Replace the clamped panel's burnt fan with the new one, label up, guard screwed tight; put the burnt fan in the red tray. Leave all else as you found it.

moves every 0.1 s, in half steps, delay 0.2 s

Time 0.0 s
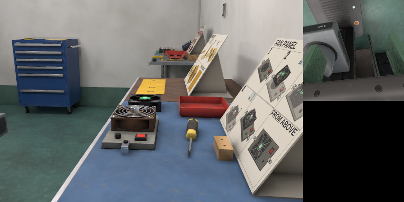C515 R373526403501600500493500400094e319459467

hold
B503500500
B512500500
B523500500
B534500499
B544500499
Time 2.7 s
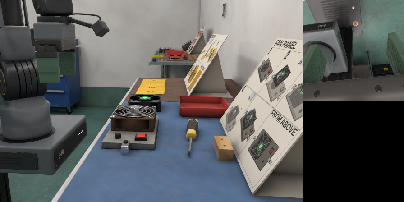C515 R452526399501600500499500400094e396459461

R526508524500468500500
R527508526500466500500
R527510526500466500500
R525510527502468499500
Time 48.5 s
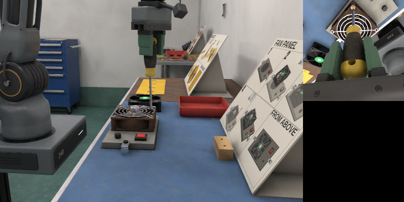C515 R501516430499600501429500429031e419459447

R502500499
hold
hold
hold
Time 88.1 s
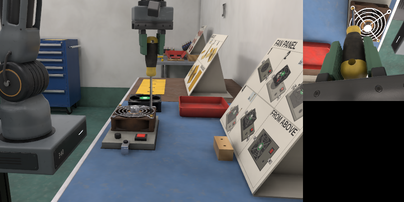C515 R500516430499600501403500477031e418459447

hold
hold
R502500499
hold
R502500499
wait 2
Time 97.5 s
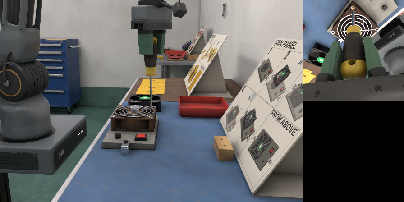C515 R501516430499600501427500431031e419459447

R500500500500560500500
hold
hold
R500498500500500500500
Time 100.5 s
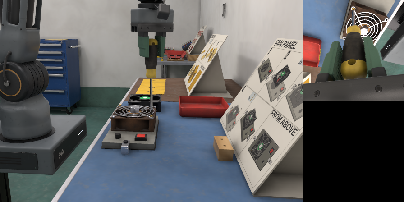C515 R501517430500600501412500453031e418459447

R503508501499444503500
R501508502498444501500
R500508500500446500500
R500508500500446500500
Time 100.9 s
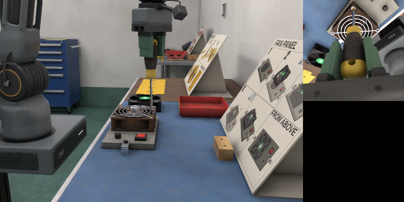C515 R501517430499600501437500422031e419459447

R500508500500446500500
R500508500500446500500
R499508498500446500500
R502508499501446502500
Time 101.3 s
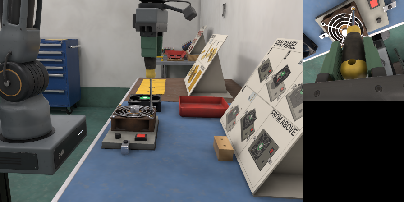C515 R501517430499600500473500404031e419459447

R499508498500446500500
R500508500500444500500
R500508500500444500500
R502508499501446502500
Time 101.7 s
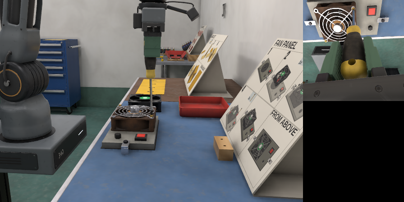C515 R501517430499600500512500401031e419459447

R499508498500446500500
R500508500500444500500
R500508500500446500500
R502508499501446502500
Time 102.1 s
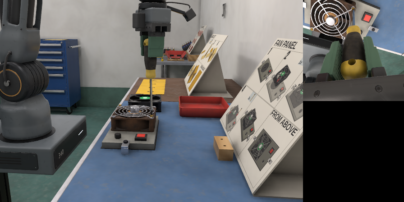C515 R501517430500600500550500414031e419459447

R500508500500446500500
R500508500500446500500
R500508500500446500500
R502508499501446502500
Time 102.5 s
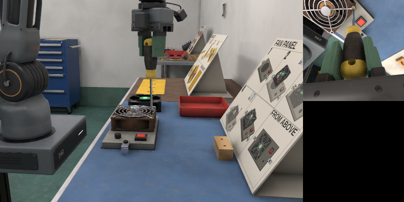C515 R501517431500600499580500440031e418459447

R500508500500444500500
R500508500500444500500
R500508500500446500500
R502508499501446502500
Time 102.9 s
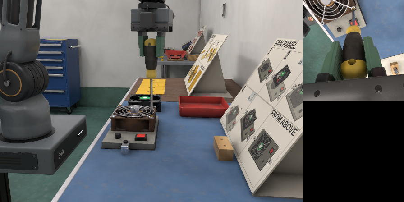C515 R501517431500600499597500476031e418459448

R502508499501446502500
R500500500500464500500
R500496500500490500500
R500496500500506500500
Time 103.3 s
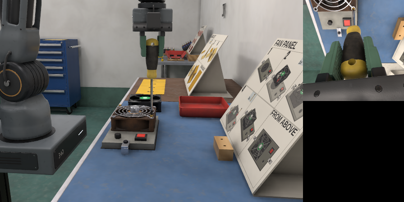C515 R501517431500600499599500516031e418459448

R500498500500508500500
R500498500500506500500
R500496500
R500494500
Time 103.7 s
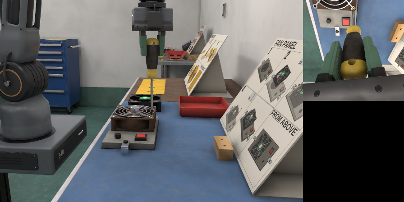C515 R501517431500600499598500518031e418459448

R500494500
hold
hold
hold
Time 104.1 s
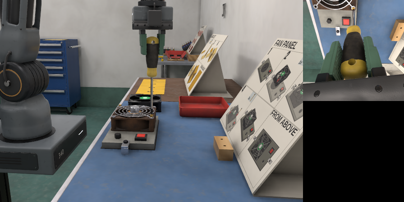C515 R501516431500600499599500516031e418459448

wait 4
R501500502500526500500
R500498500500560500500
R500498500500580500500
R500500500500584500500
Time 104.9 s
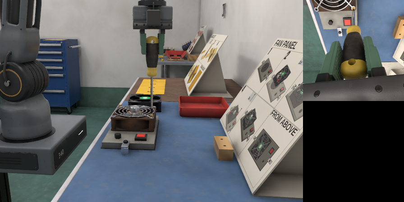C515 R501516431500600499600500503031e418459448

R500500500500586500500
R500500500500586500500
R500500500500586500500
R500500500500584500500
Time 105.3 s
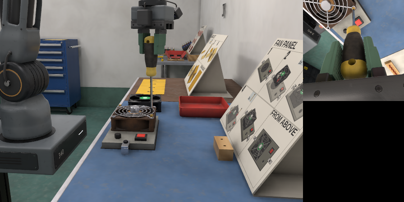C515 R501515431499600499582500443031e418459448

R500500500500586500500
R500500500500586500500
R500500500500586500500
R500500500500586500500
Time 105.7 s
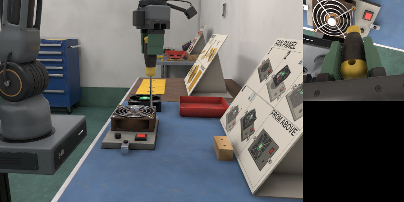C515 R501516431499600500532500405031e419459447

R500498500500586500500
R502498499500586500500
R502500499500584500500
R500500500500586500500
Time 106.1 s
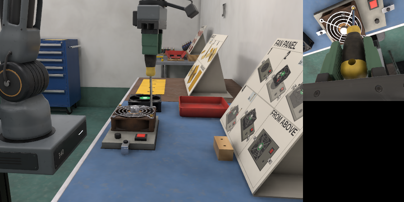C515 R501515430499600500469500405031e419459447

R500500500500586500500
R498498501499586498500
R498500501499586498500
R500498500500584500500
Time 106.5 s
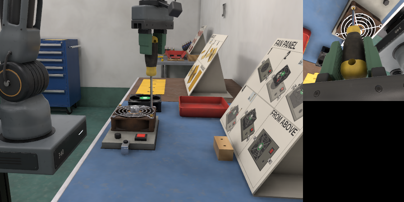C515 R501515430499600501418500442031e419459447

R503498501500560500500
R502500499500526500500
hold
hold
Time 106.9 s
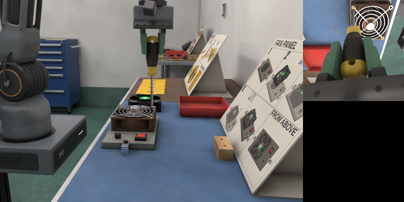C515 R501515430500600501401500489031e419459447

R500500500500500500500
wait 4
R498498501
hold
R497500499
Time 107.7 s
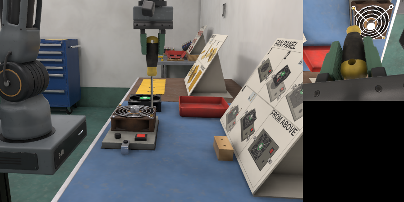C515 R501515430500600501400500490031e418459447

hold
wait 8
R501498502
hold
hold
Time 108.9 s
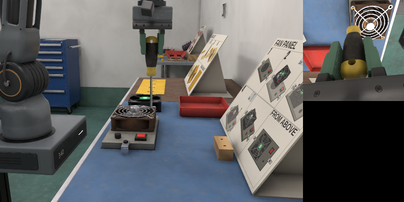C515 R500515430500600501400500490031e418459447

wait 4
R502502499
R502504499
R500506500
R497506499
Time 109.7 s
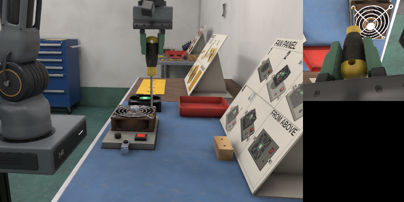C515 R501516430500600501400500490031e418459447

R499504498
R500504500
R500506500
R500506500
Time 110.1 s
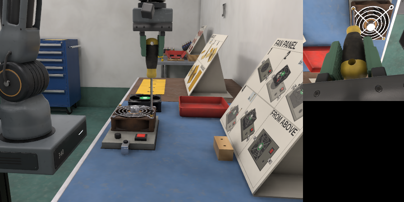C515 R501517430500600501400500490031e418459447

hold
hold
hold
hold
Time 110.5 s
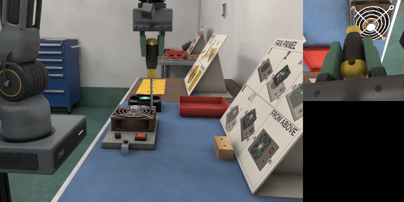C515 R501517430500600501400500490031e418459447

hold
R500506500
hold
R500508500500494500500
R500508500500474500500
R499508498500456500500
R501508497501448502500
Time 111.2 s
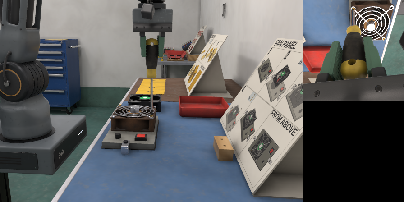C515 R501517430500600501401500489031e418459447

R501508497501446502500
R501508502498446501500
R501508502498444501500
R499508498500444500500
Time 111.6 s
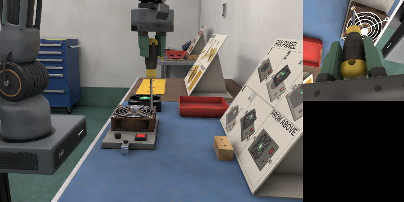C515 R501517430500600501411500455031e419459447

R499508498500446500500
R499508498500446500500
R501508502498444501500
R501508502498446501500
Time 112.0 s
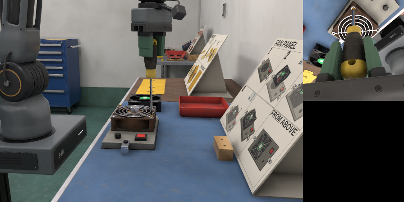C515 R501517430500600501436501423031e419459447

R499508498500446500500
R502508499501446502500
R502508499501446502500
R501508502498446501500
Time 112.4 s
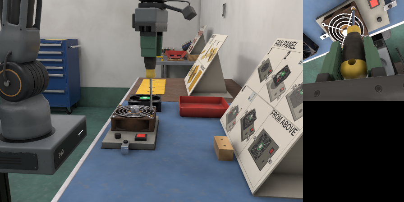C515 R501517430500600500471500404031e419459447

R500508500500444500500
R500508500500444500500
R500508500500446500500
R500508500500446500500
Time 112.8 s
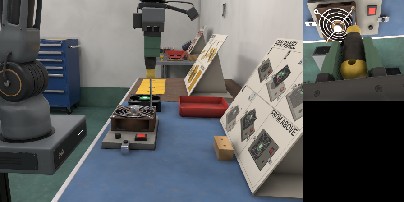C515 R501517430499600500511500401031e419459447

R499508498500446500500
R499508498500446500500
R500508500500446500500
R504508499501446502500
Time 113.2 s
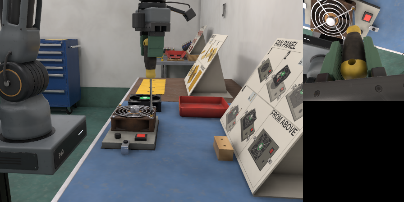C515 R501517430500600500549500413031e419459447

R504508499501446502500
R500508500500446500500
R498508501499444498500
R500508500500444500500
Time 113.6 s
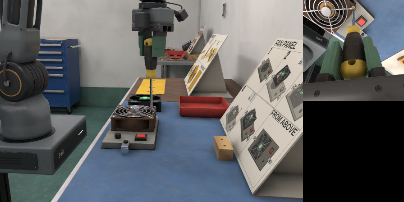C515 R501517430499600500579501438031e419459447

R504508499501446502500
R500508500500446500500
R500508500500446500500
R500508500500444500500
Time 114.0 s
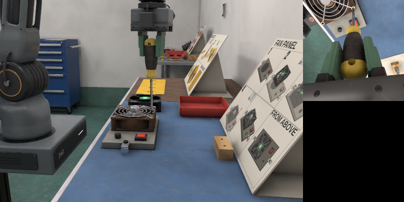C515 R501517431500600499597500474031e419459447

R500506500500452500500
R500498500500478500500
R500496500500498500500
R500496500500508500500
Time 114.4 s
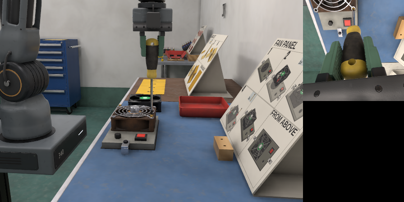C515 R501517431500600499599500512031e418459448

R500498500500508500500
R500498500
R500496500500502500500
R500494500
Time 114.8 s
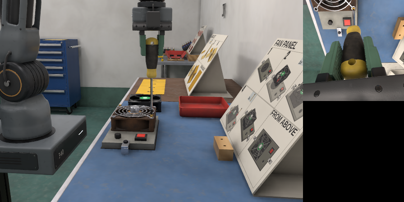C515 R501516431500600499599500510031e418459448

R500494500
hold
hold
hold
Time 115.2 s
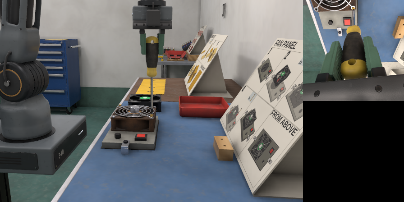C515 R501515431500600499600500509031e418459448

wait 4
R500500500500526500500
R500500500500560500500
R500498500500580500500
R501498502500584500500
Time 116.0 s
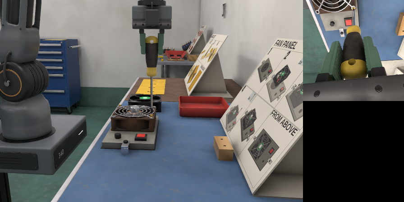C515 R501515431500600499600500496031e418459448

R501500502500586500500
R500500500500586500500
R500500500500586500500
R500498500500586500500
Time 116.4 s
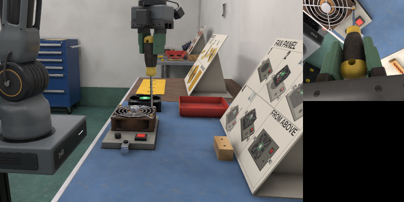C515 R501515431500600499578500438031e418459448

R500498500500586500500
R500500500500586500500
R500500500500586500500
R499500496502586499500
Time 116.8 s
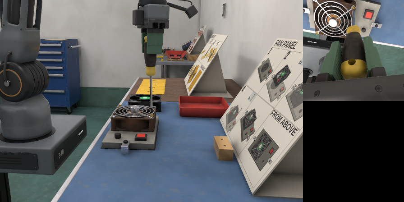C515 R501515431499600499525500403031e419459447

R499498496502586499500
R500498500500586500500
R501500502500586500500
R501500502500586500500
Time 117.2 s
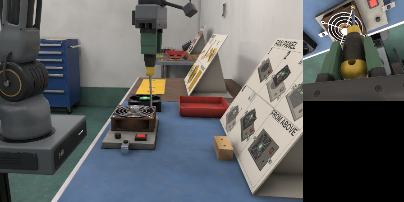C515 R501515430499600501462500407031e419459447

R500500500500586500500
R500500500500586500500
R500500500500586500500
R502498499500584500500
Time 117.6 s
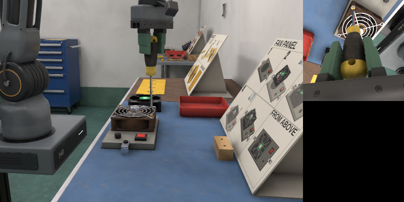C515 R501515430500600501414500448031e418459447

R502500499500560500500
R500500500500526500500
hold
R500498500500500500500
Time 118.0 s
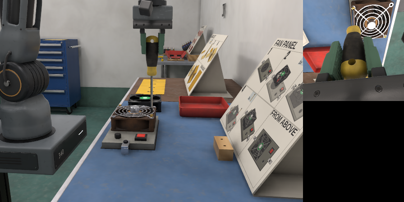C515 R501515430500600501400500497031e418459447

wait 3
R500502500
R500504500
R500504500
R500504500
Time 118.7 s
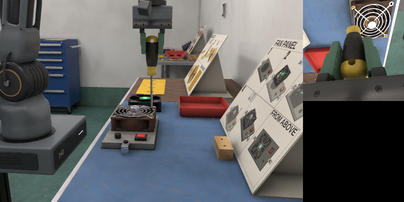C515 R501515430500600501400500497031e418459447

R498506501
R498506501
R500504500
R500504500
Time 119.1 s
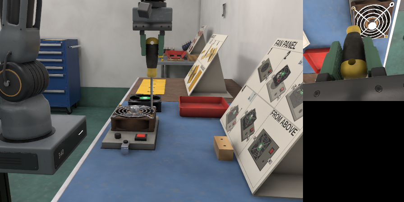C515 R501516430500600501400500497031e418459447

hold
hold
R500506500
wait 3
R500508500
hold
R498508501500484500500
